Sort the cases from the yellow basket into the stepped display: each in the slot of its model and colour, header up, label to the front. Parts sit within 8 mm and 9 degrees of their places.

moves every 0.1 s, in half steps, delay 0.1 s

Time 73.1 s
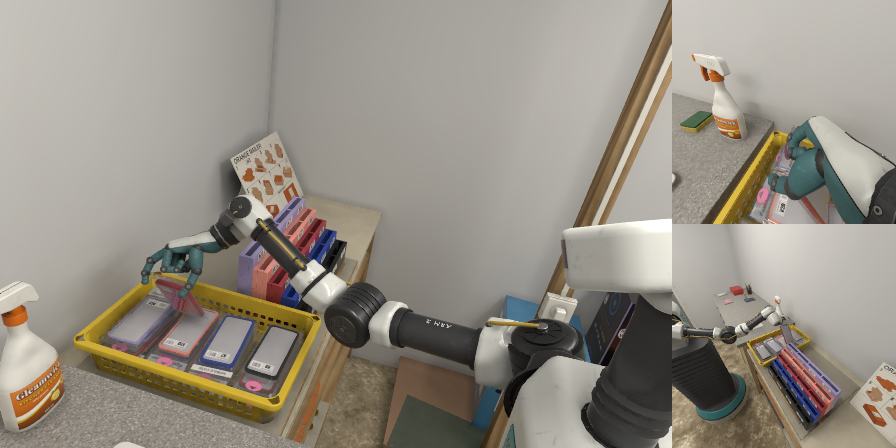C528 R434648442478580444403488520040t516519624i521542564m503606626r490538559l479538554e529633416

R512452522486502505500
R514438528486504505500
R517426534486508505500
R523414541486514505500
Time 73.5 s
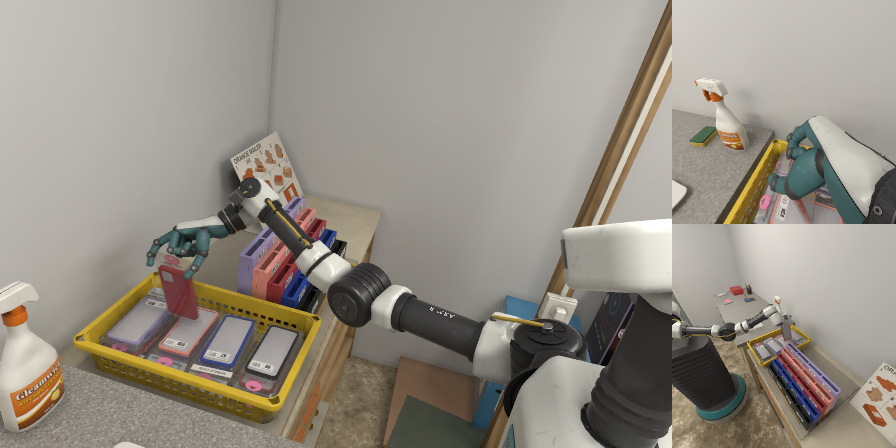C528 R436639447475573436403487522040t516519624i521542564m503606626r490538559l479538554e529624420

R530410548488520505500
R535410554491524505500
R539412556491530505500
R545418559494534505500
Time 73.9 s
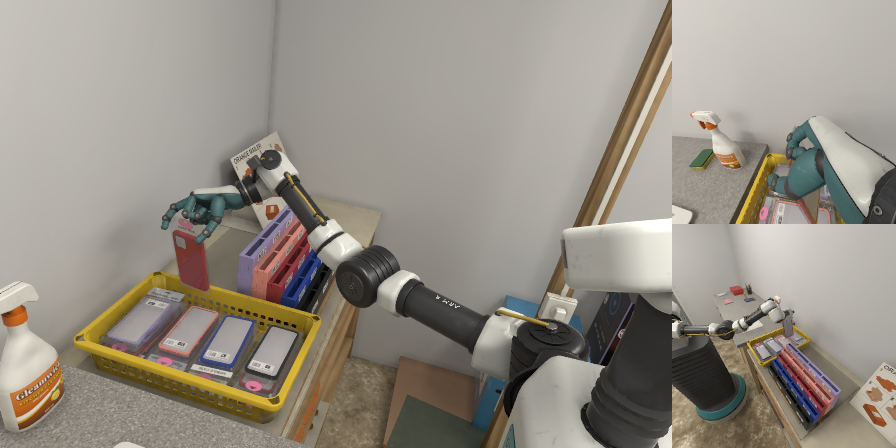C528 R440622457465566434407486535040t516519624i521542564m503606626r490538559l479538554e533618426

R548426559496536504500
R549436558498538504500
R551444557498538504500
R553456560498538504500
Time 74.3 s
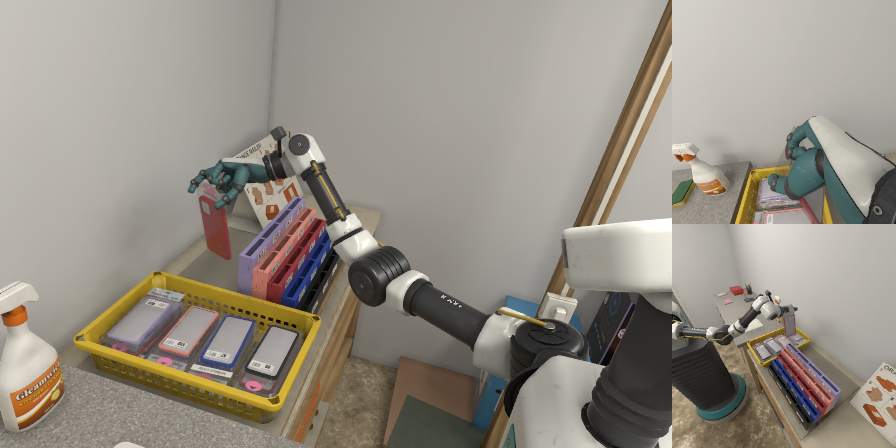C528 R448607471447562443420485558040t516519624i521542564m503606626r490538559l479538554e540621431

R553464562497540505500
R553478565500540506500
R553484565500538506500
R553492568500538506500
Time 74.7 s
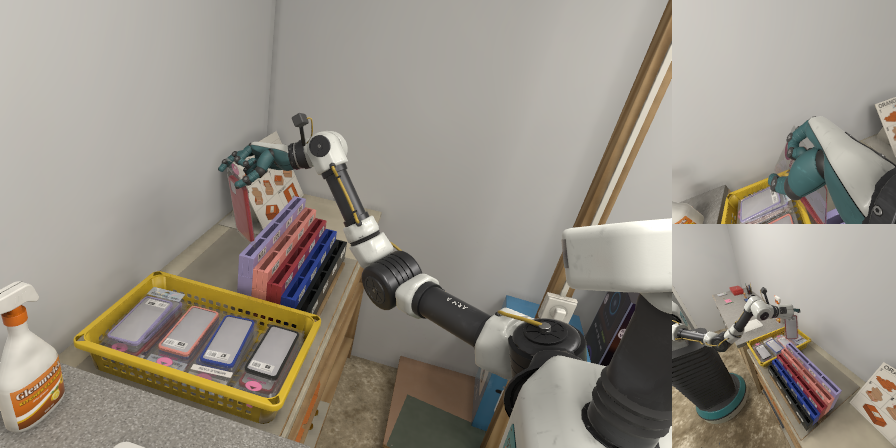C528 R458600484431560459439484578040t516519624i521542564m503606626r490538559l479538554e547626436

R553496568500538508500
R556502568500540508500
R557506570501538510500
R558508571501538510500
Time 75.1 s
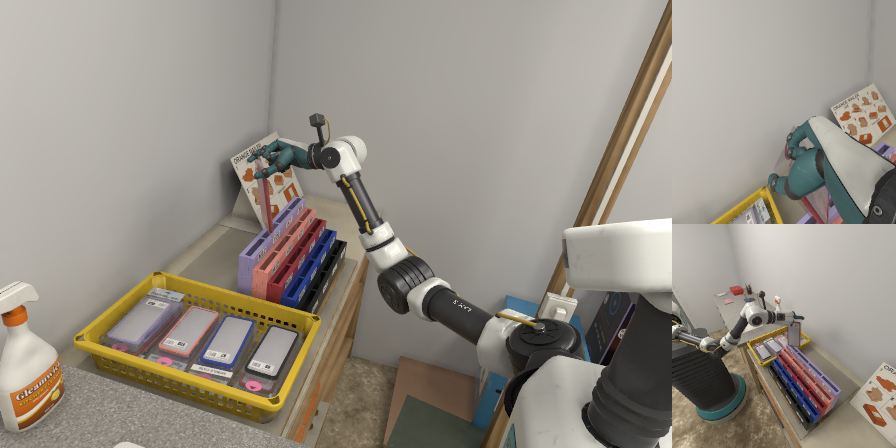C528 R469600500420556479463482591040t516519624i521542564m503606626r490538559l479538554e557630440

R558512571502538511500
R561516571501538513500
R561522571502536514500
R561526574503536516500
